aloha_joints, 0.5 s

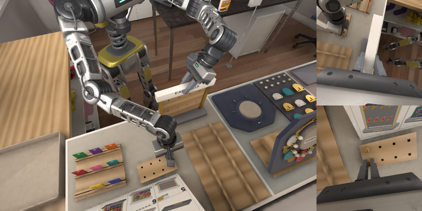R joints 50 25 -38 56 35 -83 43, 591 -300 859, 18 -10 -98, -49 -87 0, 8. L joints 82 -2 -73 48 101 -87 -70, 500 -98 1048, -24 -44 -86, -87 49 0, 26. Torso joints 481. Base. Camera 677 -439 1491, -38 40 -83, 76 65 -3
[1.431, -0.032, -1.282, 0.843, 1.766, -1.515, -1.228, 0.23, 0.868, 0.428, -0.669, 0.979, 0.612, -1.447, 0.756, 0.08, 0.481, 0.000, 0.000, 0.000]

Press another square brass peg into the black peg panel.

[1.427, -0.038, -1.288, 0.831, 1.760, -1.514, -1.231, 0.00, 0.871, 0.418, -0.673, 0.954, 0.607, -1.435, 0.750, 0.00, 0.480, 0.000, 0.000, 0.000]
